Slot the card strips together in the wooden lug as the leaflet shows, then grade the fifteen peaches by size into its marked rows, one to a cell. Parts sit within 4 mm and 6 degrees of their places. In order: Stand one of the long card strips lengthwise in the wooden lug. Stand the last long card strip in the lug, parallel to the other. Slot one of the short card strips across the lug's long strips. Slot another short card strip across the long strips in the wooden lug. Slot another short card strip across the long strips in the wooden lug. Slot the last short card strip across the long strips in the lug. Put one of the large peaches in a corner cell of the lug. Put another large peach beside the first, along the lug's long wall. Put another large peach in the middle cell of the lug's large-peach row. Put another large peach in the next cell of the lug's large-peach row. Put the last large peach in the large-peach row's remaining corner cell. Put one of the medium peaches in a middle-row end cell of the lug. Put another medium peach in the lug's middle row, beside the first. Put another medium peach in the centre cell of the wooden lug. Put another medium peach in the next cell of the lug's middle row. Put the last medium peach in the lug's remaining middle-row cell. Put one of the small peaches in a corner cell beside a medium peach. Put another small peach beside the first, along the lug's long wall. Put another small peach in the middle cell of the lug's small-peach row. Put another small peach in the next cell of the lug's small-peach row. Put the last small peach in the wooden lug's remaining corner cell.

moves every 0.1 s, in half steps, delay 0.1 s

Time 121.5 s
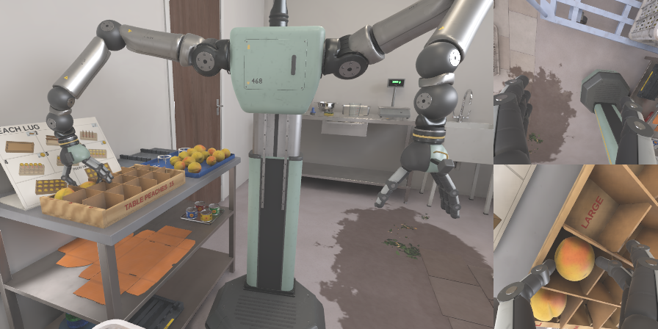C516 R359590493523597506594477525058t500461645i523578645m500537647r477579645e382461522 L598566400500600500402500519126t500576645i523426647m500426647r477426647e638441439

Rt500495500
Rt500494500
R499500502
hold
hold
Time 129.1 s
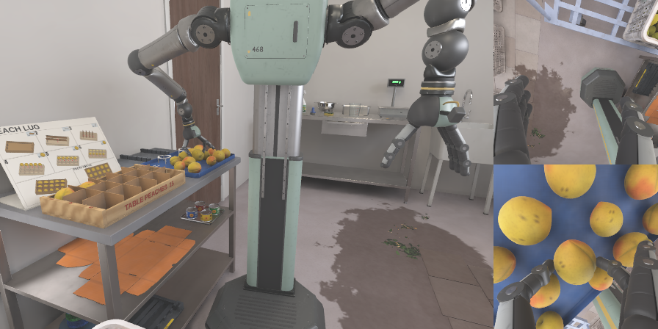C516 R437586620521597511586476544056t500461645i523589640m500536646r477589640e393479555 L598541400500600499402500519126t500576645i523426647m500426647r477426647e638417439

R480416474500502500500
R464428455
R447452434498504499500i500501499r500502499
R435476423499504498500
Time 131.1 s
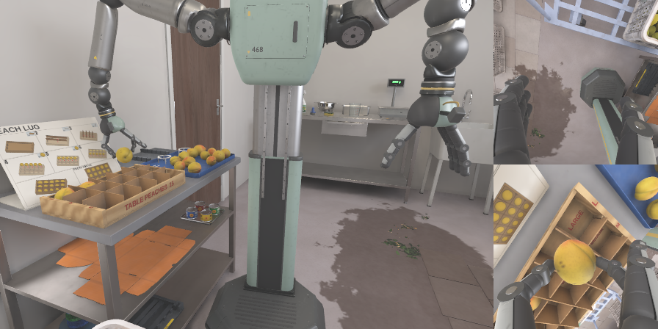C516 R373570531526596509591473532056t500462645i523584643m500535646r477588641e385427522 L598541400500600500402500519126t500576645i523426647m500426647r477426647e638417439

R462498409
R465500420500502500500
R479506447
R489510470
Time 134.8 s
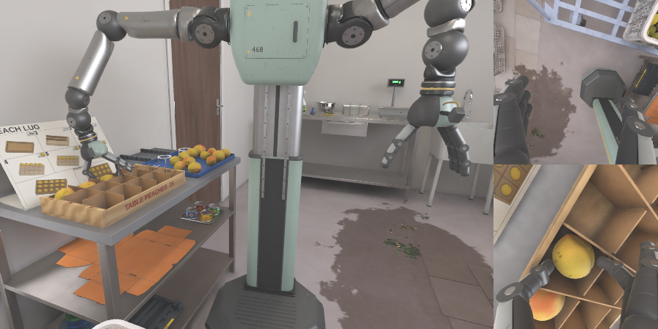C516 R367590512527596509591472529061t500459645i523592637m500538646r477594636e381453527 L598541400500600500402500519126t500576645i523426647m500426647r477426647e638417439

R496454499t500497500i500503498m500504500r500502498
R501438502t500493500i500506495m500507500r500504496
R512442516499502502500t500494500i500507494
R530462537499508502500r500508493
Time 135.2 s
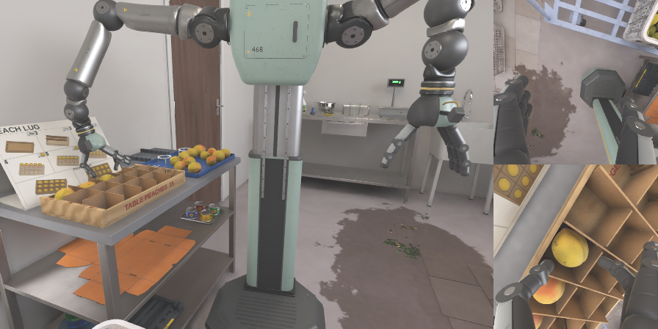C516 R366579512526596509591472529069t500456645i523597634m500543646r477595636e382439522 L598541400500600500402500519126t500576645i523426647m500426647r477426647e638417439

R545482557499512502500i500506494
R557494573499516502500i500507494r500507494
R565498581499518504500r500504496
R569498582499518504500i500504496r500504496
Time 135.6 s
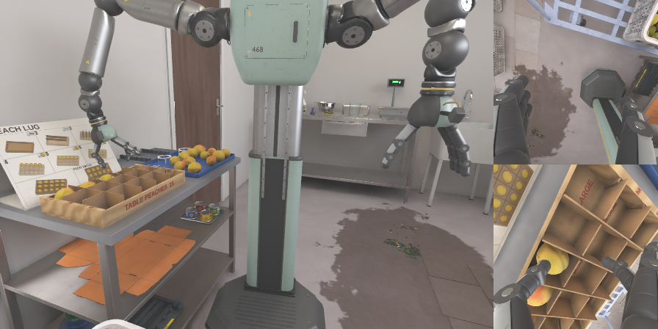C516 R377576525525597506594474520074t500454645i523600632m500545646r477599632e384431524 L598541400500600500402500519126t500576645i523426647m500426647r477426647e638417439

R569498584501518504500e503490505
R569498584501518504500r500502498e500500506
R567498584501518504500e498508508
R567500582499518504500
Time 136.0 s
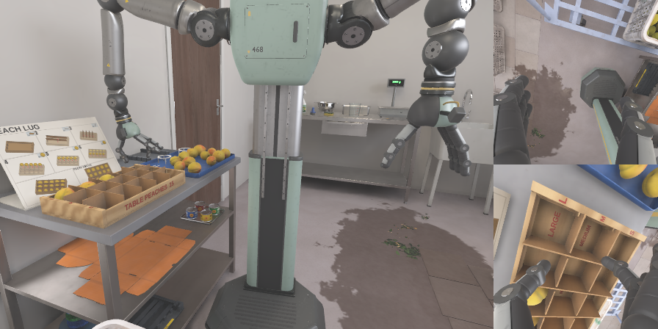C516 R392576544523597504597477506074t500453645i523602629m500545646r477598633e384431526 L598541400500600500402500519126t500576645i523426647m500426647r477426647e638417439

R567500582499518502500r500502498
R567498584501518502500
R569498584501518504500
R567500582499518504500
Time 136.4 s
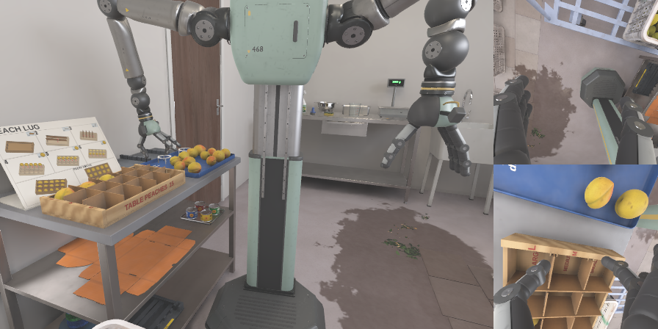C516 R406576561521598501598480492074t500453645i523602629m500545646r477596635e383438530 L598541400500600500402500519126t500576645i523426647m500426647r477426647e638417439

R569500584499518504500r500503497
R567500584501516504500
R567500582501516504500r500504497
R569500582501518504500
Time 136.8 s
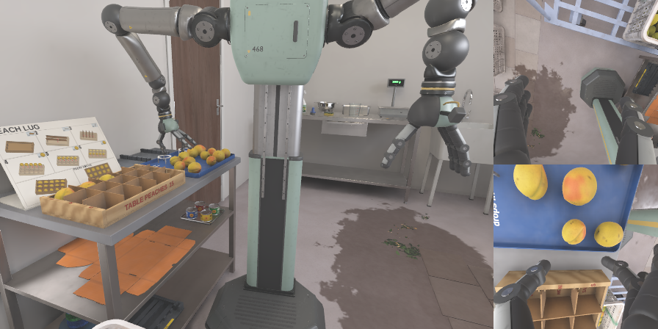C516 R419576577518598499596482481074t500453645i523602629m500545646r477595635e383448535 L598541400500600500402500519126t500576645i523426647m500426647r477426647e638417439

R567498582500518506500
R569498584499518504500r500504496
R569500584499518504500r500504496
R569500582501518504500
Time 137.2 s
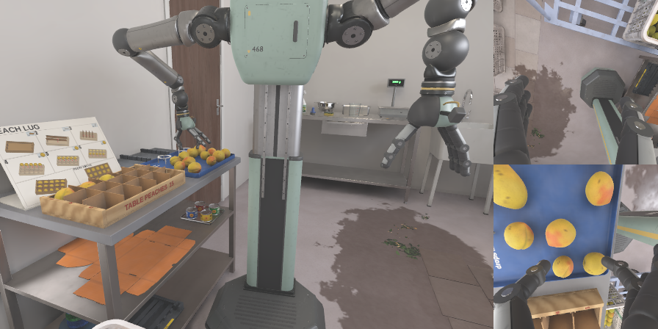C516 R436576597515599497593485466074t500453645i523602629m500545646r477599632e389471550 L598541400500600500402500519126t500576645i523426647m500426647r477426647e638417439

R569500582501518504500
R569500582501518504500e561548582
R569500582500518506500e568536586
R567500584500518506500
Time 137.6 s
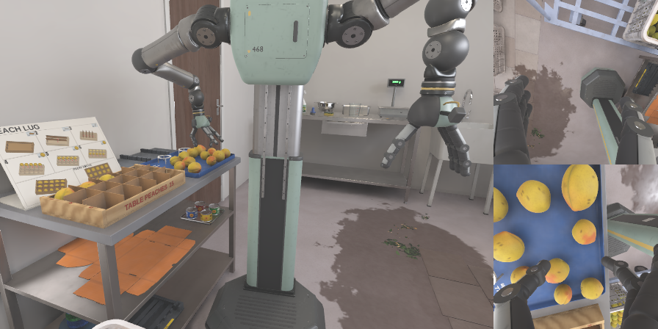C516 R451576615511599496587488453074t500453645i523602629m500545646r477599633e402482568 L598541400500600500402500519126t500576645i523426647m500426647r477426647e638417439

R563502576501516504500
R554504564501514502500
R538514545501510502500
R519524524
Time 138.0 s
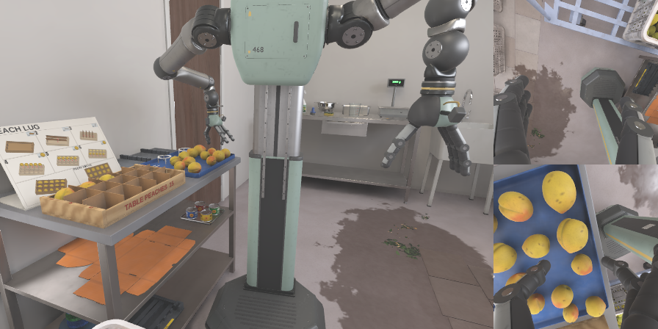C516 R463577629508600495582490444074t500453645i523602629m500545646r477599633e414485579 L599541401500600499402500519126t500576645i523426647m500426647r477426647e638417439

R506524508500502500500
R501512502
hold
hold
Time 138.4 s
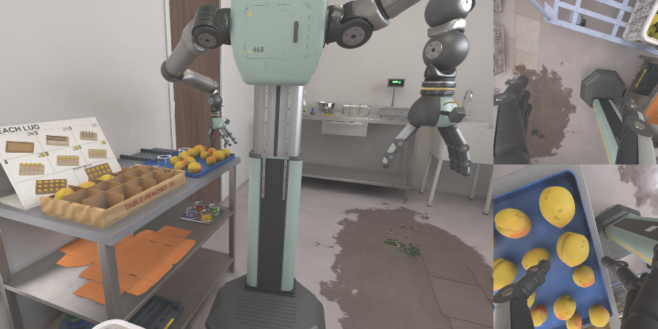C516 R465581633507600495581491442074t500453645i523602629m500545646r477599633e418487582 L598541400500600499402500519126t500576645i523426647m500426647r477426647e638417439

hold
hold
hold
R498500499
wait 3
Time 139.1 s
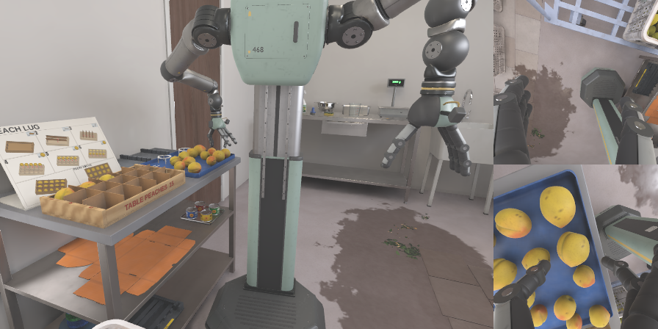C516 R465581633507600495581491442074t500453645i523602629m500545646r477599633e418487582 L598541400500600499402500519126t500576645i523426647m500426647r477426647e638417439

R499512502
R499528502
R500542500
R500548500t500502500m500498500
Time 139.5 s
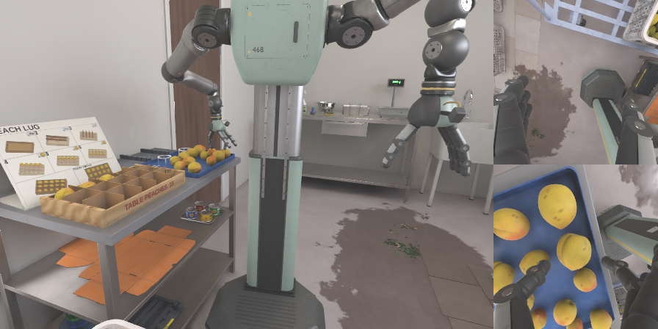C516 R465587633507600495581491442074t500453645i523602629m500545646r477599633e420489582 L598541400500600499402500519126t500576645i523426647m500426647r477426647e638417439

R502542499t500505500m500494500
R502532499t500509500m500491500
R502516501t500511500m500489500
R500506500t500504500m500498500
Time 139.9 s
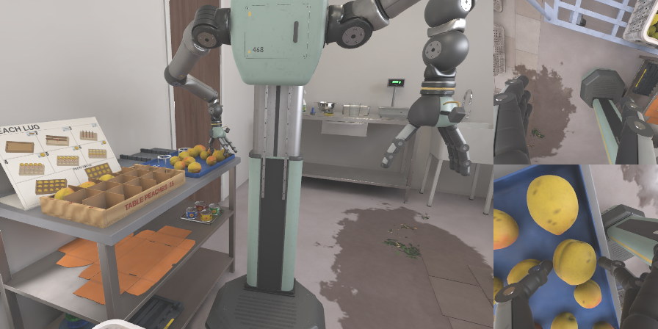C516 R465594632507600494581491442063t500458645i523602629m500539646r477599633e422492582 L598541400500600499402500519126t500576645i523426647m500426647r477426647e638417439

Rt500502500i500499502m500494500r500503497
Rt500507499i500496504m500486498r500500499
Rt500512498i500494505m500479496r500497503
Ri500494505r500495504
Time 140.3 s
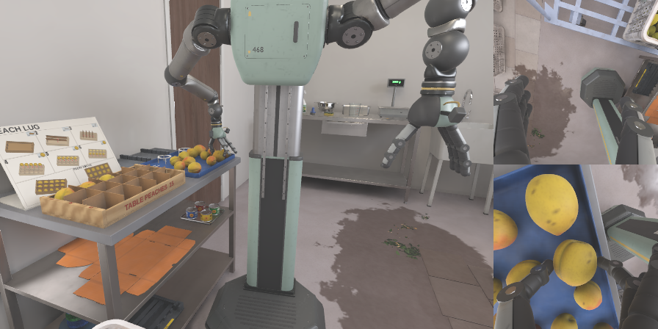C516 R466594633507600495581491442059t500460645i523600632m500536646r477596635e422492582 L598541400500600499402500519126t500576645i523426647m500426647r477426647e638417439

Rt500515498i500494505m500479496r500495503
Ri500494505r500495503
R500484500t500515498i500493505r500496503e497500497
R498464499i500494504r500493504
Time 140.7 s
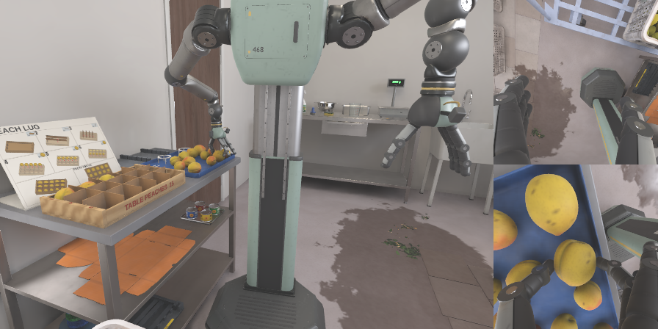C516 R466593633507600495581491442054t500462645i523593638m500534646r477590639e422492582 L598541400500600499402500519126t500576645i523426647m500426647r477426647e638417439

R497440497t500515497m500480495
R493420494500498500500i500495503r500497502
R480418480500494500500i500495503r500497502
R466426466501488498500
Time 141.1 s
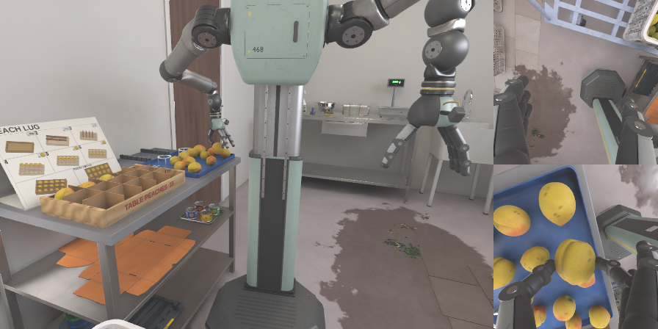C516 R463578631507600496582491443053t500463645i523586641m500534646r477585642e415485580 L598541400500600499402500519126t500576645i523426647m500426647r477426647e638417439

R445448448499484498500i500497502r500499500
R430472436497480495500
R422490428498478493500r500500499e424468418
R422498428500478494500r500497501
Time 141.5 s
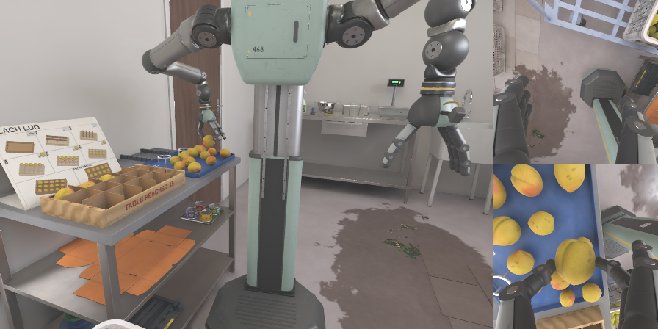C516 R449570617511599496589488456053t500463645i523584643m500534646r477583643e398478565 L598541400500600499402500519126t500576645i523426647m500426647r477426647e638417439

R422498428499476496500i500501499r500496502
R424498428497476495500r500495502
R424498428497478495500
R423498430500478494500i500498501
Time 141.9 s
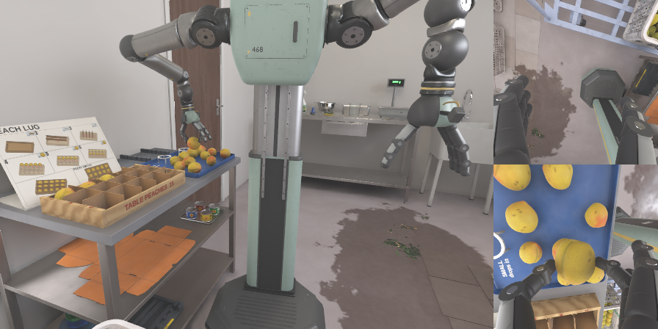C516 R432570601515599498595485473053t500463645i523584642m500534646r477578645e387465548 L598541400500600500402500519126t500576645i523426647m500426647r477426647e638417439

R422498428500476494500
R422498428499476496500
R424498428499478496500
R424500428500478494500
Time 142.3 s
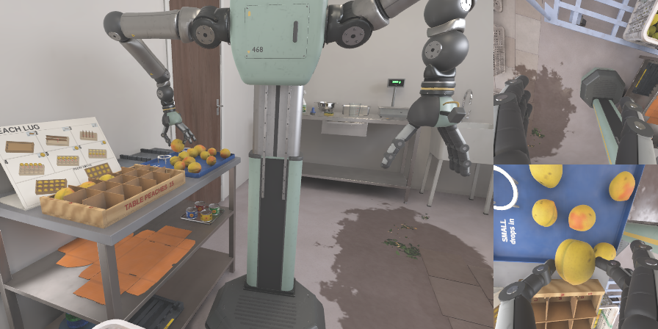C516 R414570585519598501598481490053t500463645i523582643m500534646r477577645e382447533 L598541400500600500402500519126t500576645i523426647m500426647r477426647e638417439

R423498430500478494500
R422498428499476496500
R424498426499476496500
R427498425499478496500
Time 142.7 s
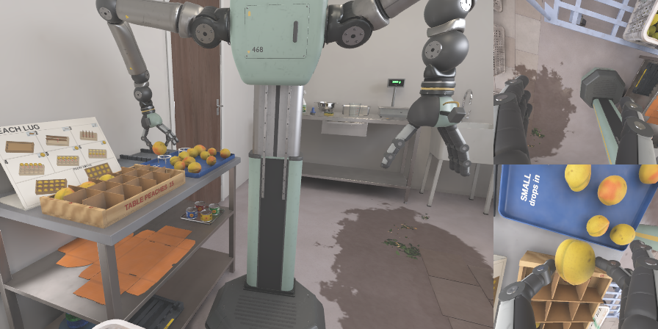C516 R397570569523597504597477508053t500463645i523582644m500534646r477577645e383435525 L598541400500600500402500519126t500576645i523426647m500426647r477426647e638417439

R430498420499480496500
R437498417499482496500
R444498415499484496500
R449500412499486498500
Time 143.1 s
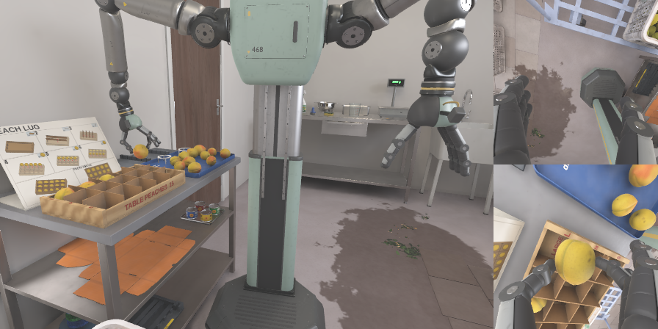C516 R382570550526596507594473521053t500463645i523582644m500534646r477577645e384430519 L598541400500600500402500519126t500576645i523426647m500426647r477426647e638417439

R453504411501488498500
R461514419501490498500
R472536441498492499500
R484558465
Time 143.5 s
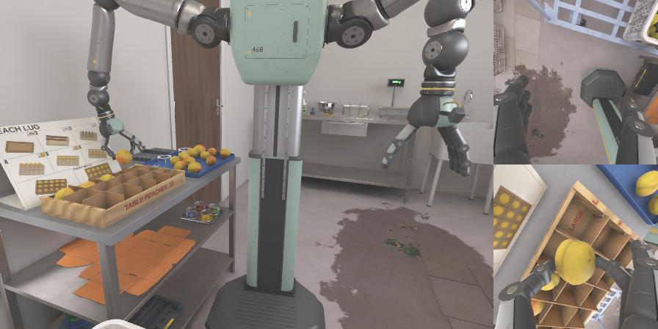C516 R373575533526596509592472529053t500463645i523582644m500534646r477577645e384432517 L598541400500600500402500519126t500576645i523426647m500426647r477426647e638417439

R499568489500498500500
R508564502
R511548505
R510532503
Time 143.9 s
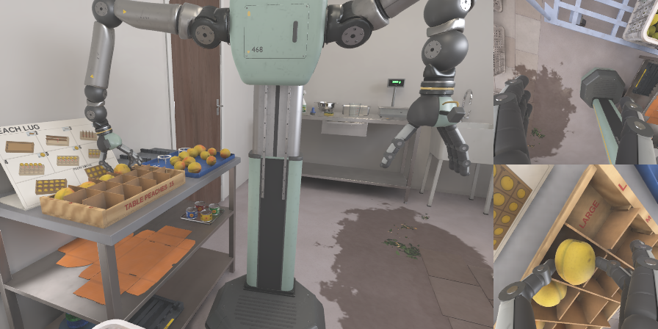C516 R374588532527596509591472530053t500463645i523582644m500534646r477577645e381445523 L598541400500600499402500519126t500576645i523426647m500426647r477426647e638417439

R506514502
hold
hold
hold
hold
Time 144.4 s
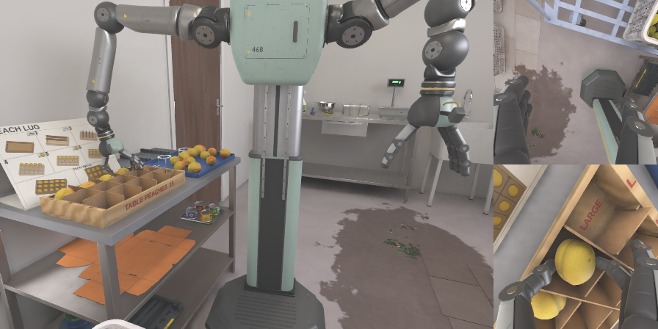C516 R374591532527596509591472530053t500463645i523582644m500534646r477577645e381447524 L598541400500600500402500519126t500576645i523426647m500426647r477426647e638417439

hold
R504496501
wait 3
Rt500507499m500489498
Rt500499500m500499500
Rm500501500
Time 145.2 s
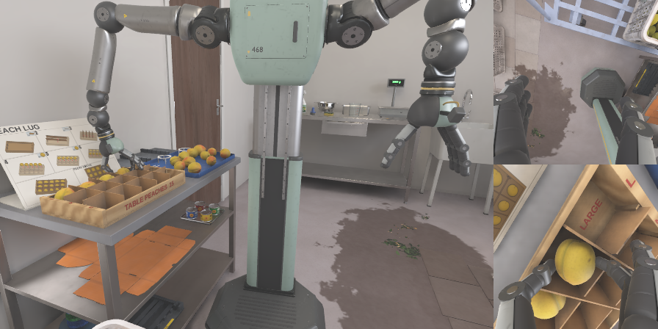C516 R374590532526596509591472530053t500463645i523582644m500534646r477577645e381447524 L598541400500600500402500519126t500576645i523426647m500426647r477426647e638417439

hold
Rt500499500m500502500
Rt500498500m500502500
Rt500497500m500503500
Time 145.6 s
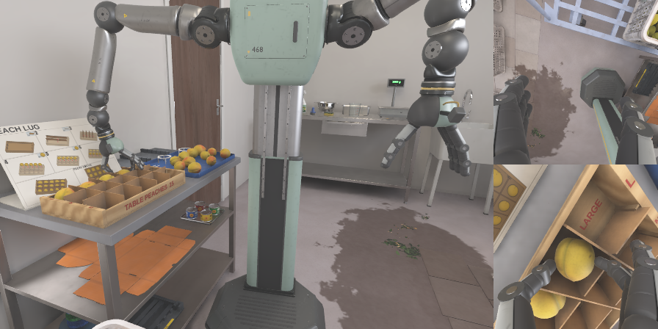C516 R374590532526596509591472530056t500462645i523582644m500535646r477577645e381447524 L598541400500600500402500519126t500576645i523426647m500426647r477426647e638417439

Rt500497500m500502500
Rt500497500
hold
R500488500
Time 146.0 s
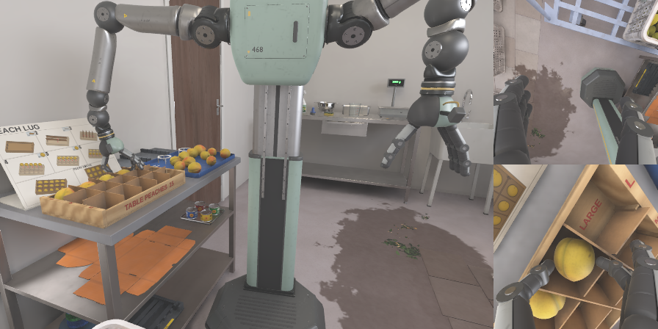C516 R374590532526596509591472530060t500459645i523582644m500537646r477577645e381447524 L598541400500600500402500519126t500576645i523426647m500426647r477426647e638417439

R496472499
R496454501t500497500i500505497m500504500r500506497
R499436504500498500500t500494500i500512493m500508500r500515492
R509440519500494500500i500513492r500517491
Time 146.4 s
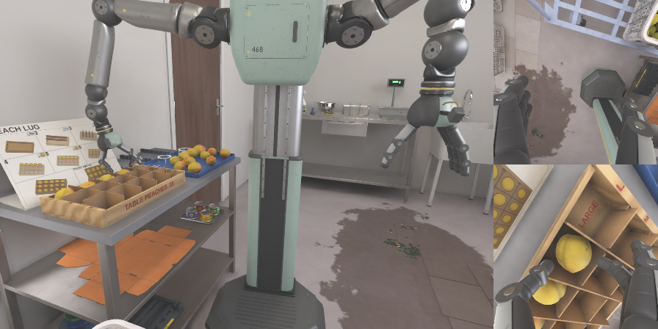C516 R373581532526596509591472530066t500457645i523587641m500540646r477583642e382438520 L598541400500600500402500519126t500576645i523426647m500426647r477426647e638417439

R520462541500486500500i500511492r500513492
R530484566498478499500r500511491
R537494586498472499500i500504497r500508493
R543498596500470500500
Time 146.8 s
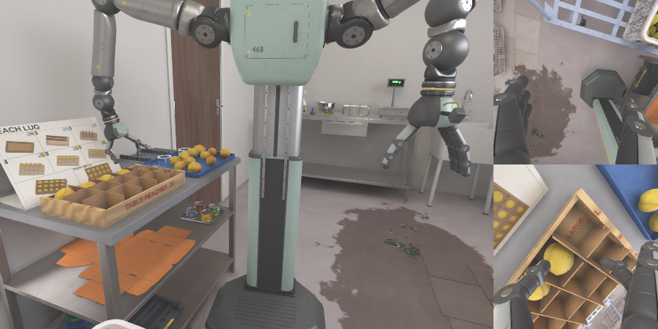C516 R379576545524596512585473544074t500453645i523595636m500545646r477598632e383434518 L598541400500600500402500519126t500576645i523426647m500426647r477426647e638417439

R546500599500468500500i500505496
R547500597498466499500i500504497r500502499
R547498597498466499500i500504496
R546498599499468502500i500504496
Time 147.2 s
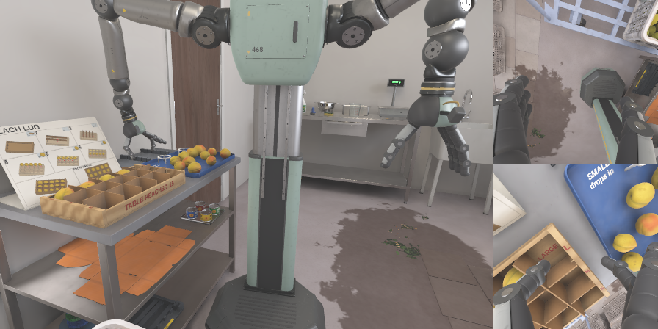C516 R389576566521596517571473565074t500453645i523599633m500545646r477603629e382438520 L598541400500600500402500519126t500576645i523426647m500426647r477426647e638417439

R546498599499468502500
R547500597500468500500
R546500599500468500500
R546498599499468502500
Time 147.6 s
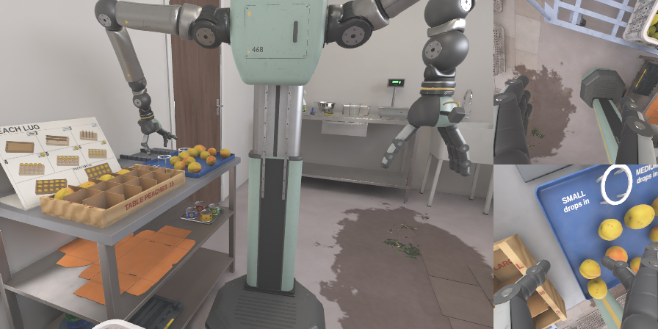C516 R399577588516596522553473580074t500453645i523598633m500545646r477603629e382446527 L598541400500600500402500519126t500576645i523426647m500426647r477426647e638417439

R546498599499466502500
R546500599500466500500
R546498601500468500500
R546498601499468502500
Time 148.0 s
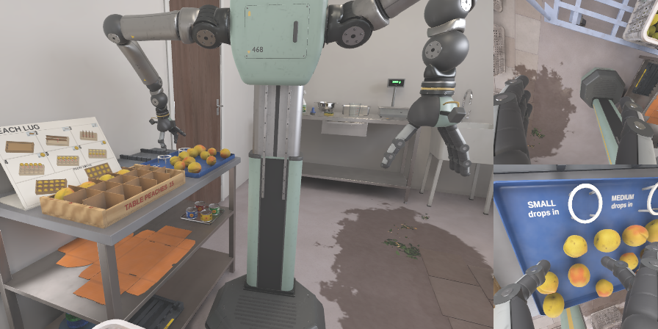C516 R409576610509597524531474591074t500453645i523598633m500545646r477603629e383457539 L598541400500600500402500519126t500576645i523426647m500426647r477426647e638417439

R546500599498466501500
R547500597498468501500
R547498597499468502500e539556572
R546498599500468500500e547558572
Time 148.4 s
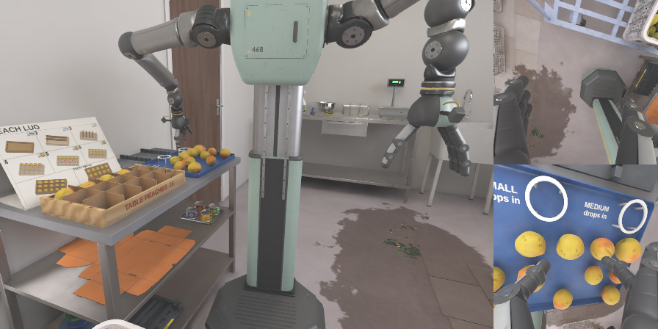C516 R419576632502597525507475597074t500453645i523598633m500545646r477603629e390469555 L598541400500600500402500519126t500576645i523426647m500426647r477426647e638417439

R547502597500468500500e556554577
R546500599499468502500e566554577
R545500597499468502500e576548580
R543502588499470502500e578532574
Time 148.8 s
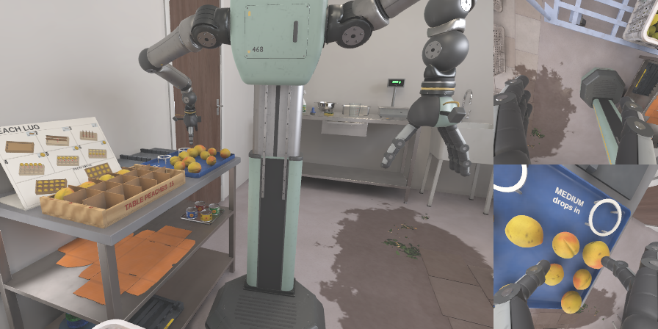C516 R429577653497597524483476596074t500453645i523598633m500545646r477603629e405481572 L598541400500600500402500519126t500576645i523426647m500426647r477426647e638417439

R536504574499474502500e574520565
R524514550499482502500e557518542
R512526526
R503524511502498501500
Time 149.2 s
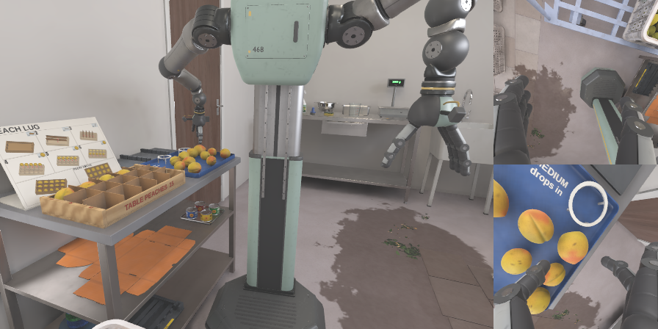C516 R434580665492597522470477593074t500453645i523598633m500545646r477603629e418485583 L599541401500600499402500519126t500576645i523426647m500426647r477426647e638417439

R499512502
R500502500
hold
hold
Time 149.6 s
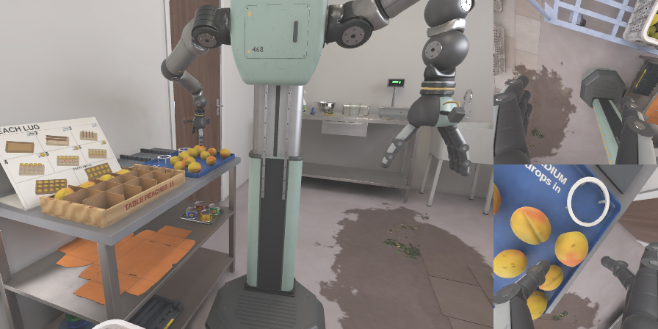C516 R434582665492597523470476592074t500453645i523598633m500545646r477603629e419486583 L598541400500600499402500519126t500576645i523426647m500426647r477426647e638417439

R498512499
R496526501500498500500
R496540501
R497546503t500502500m500498500
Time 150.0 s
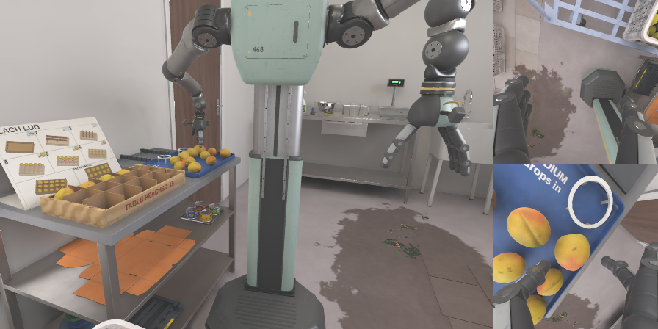C516 R434587666492597523469476592074t500453645i523598633m500545646r477603629e421488583 L598541400500600499402500519126t500576645i523426647m500426647r477426647e638417439

R497542505t500505500m500494500
R500530506t500509500m500491500
R501514504t500511500m500489500
R499504502t500504500m500499500
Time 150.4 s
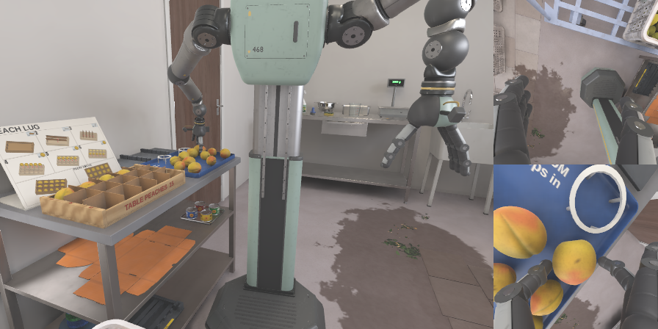C516 R433594667492597523469476592062t500459645i523598633m500538646r477603629e425491585 L598541400500600499402500519126t500576645i523426647m500426647r477426647e638417439

Ri500503497m500495500
Rt500507499i500501499m500486498r500497503
Rt500512498i500497502m500479496r500493506
R500502500i500495504r500492506
Rt500515498i500495504m500479496r500493506
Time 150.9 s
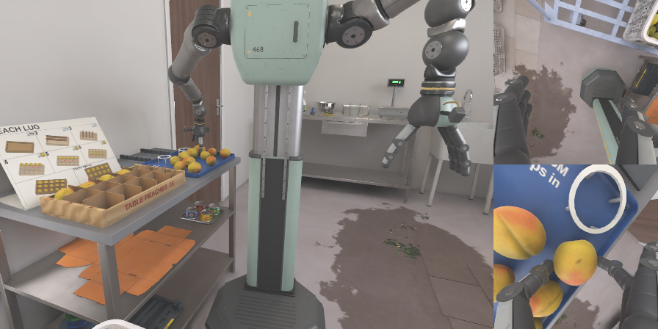C516 R433594667492597523469476592059t500459645i523596635m500537646r477600632e425491585 L598541400500600499402500519126t500576645i523426647m500426647r477426647e638417439

R501498498i500497502r500494505
R501484498r500493504
R500464500i500498501
R498438499500502500500i500497502r500497502
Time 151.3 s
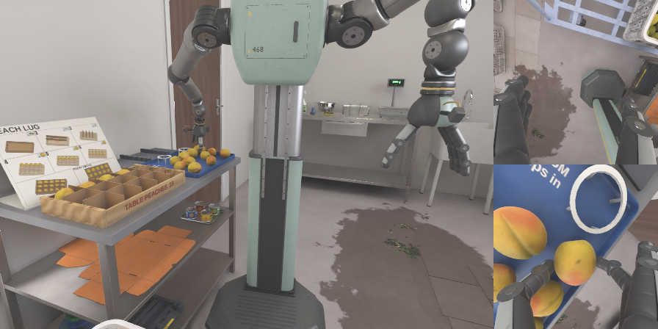C516 R433593666492597523470476592056t500461645i523590639m500535646r477592638e424490585 L598541400500600499402500519126t500576645i523426647m500426647r477426647e638417439

R498422493500504500500i500496502
R491418479500508500500
R483424462500514500500
R472446441500522500500i500496502
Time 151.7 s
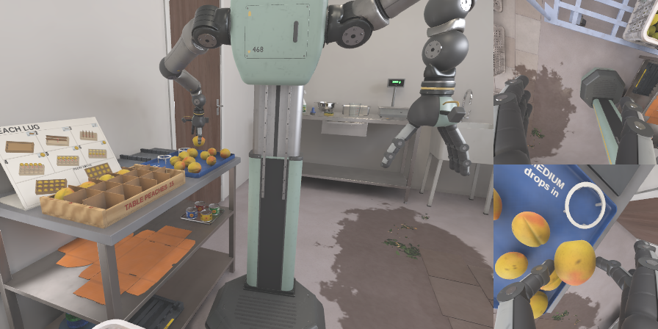C516 R432576663493597524474475593056t500461645i523586642m500535646r477586642e411481579 L598541401500600499402500519126t500576645i523426647m500426647r477426647e638417439

R465472422501530498500
R459488411501534498500i500495502
R459496406500536500500
R459500406500536500500i500496501
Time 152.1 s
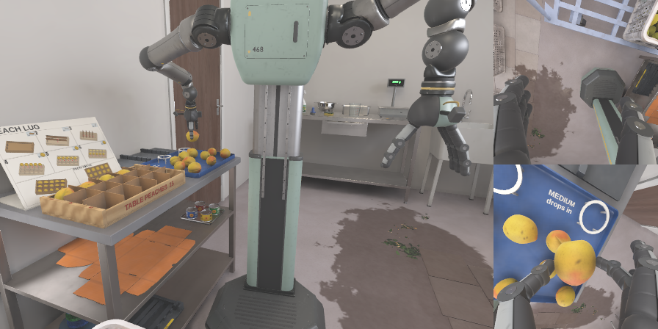C516 R424570646499597526496474597056t500461645i523581644m500535646r477586642e395473562 L598541400500600499402500519126t500576645i523426647m500426647r477426647e638417439

R460500409499536498500
R458498408499536498500
R459498411500536500500
R459500411500536500500
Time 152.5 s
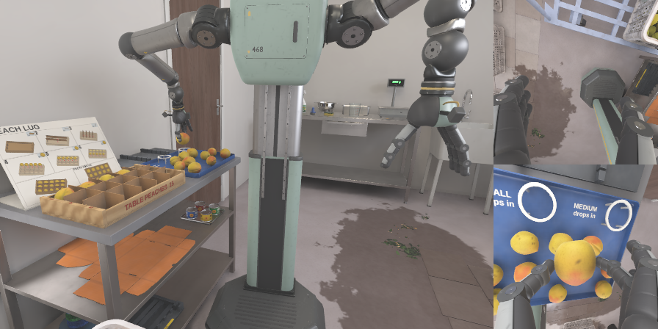C516 R414570625506597525522474594056t500461645i523578644m500535646r477586642e385462546 L598541400500600499402501519126t500576645i523426647m500426647r477426647e638417439

R460500409501536498500
R460498409501536498500
R459498411500536500500
R459498413500536500500
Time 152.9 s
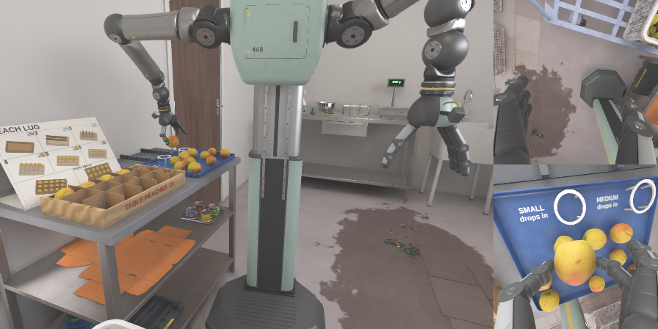C516 R405570605513596523547474584056t500461645i523578644m500535646r477586642e382449533 L598541400500600500402501519126t500576645i523426647m500426647r477426647e638417439

R459498411501536498500
R459498411501536498500e504448470
R459500411500536500500
R461500411500534500500
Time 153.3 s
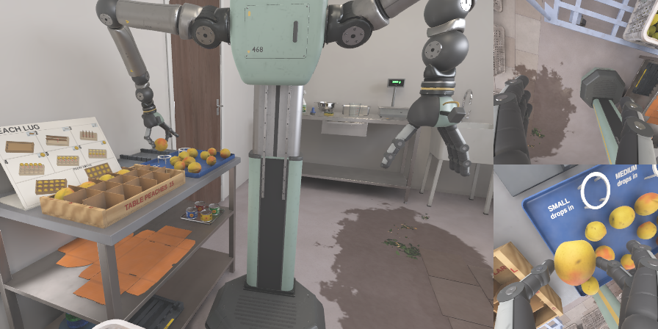C516 R396570584520596519568473568056t500461645i523578644m500535646r477586642e383438525 L598541400500600500402500519126t500576645i523426647m500426647r477426647e638417439

R461498413500534500500
R459498411500536500500
R461500411500536500500
R463504420500532500500
